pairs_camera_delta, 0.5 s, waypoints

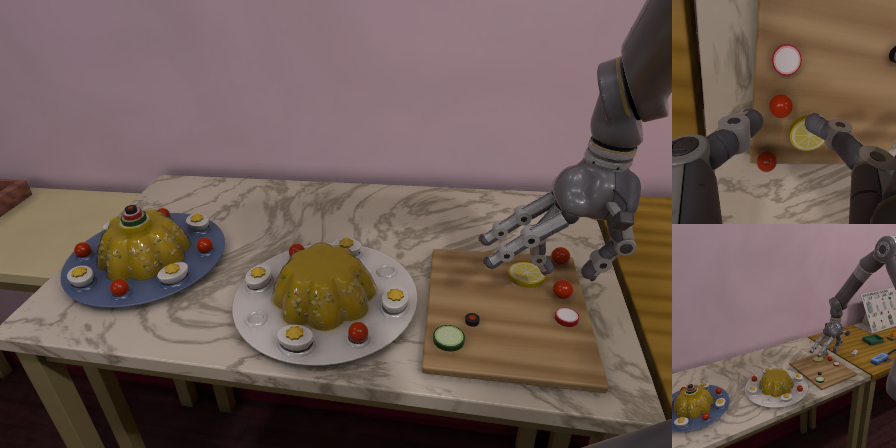R 361 62 820, -5 84 54, -99 -11 7, 42, tips 0 -34 176, 30 124 157, 0 32 178, -30 125 157. Base. Camera 592, -7 -84 -53

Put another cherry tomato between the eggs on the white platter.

position x=+1 y=+31 z=+20 rotation rx=+0.0 ry=+0.0 rz=-0.1 grip=+1 thumb thumb_x=+0 thumb_y=+0 thumb_z=+0 index index_x=+0 index_y=-1 index_z=+1 middle middle_x=+0 middle_y=+0 middle_z=+0 ring ring_x=+0 ring_y=+0 ring_z=+1 | base forward=+0 left=+0 turn_left=+0.0
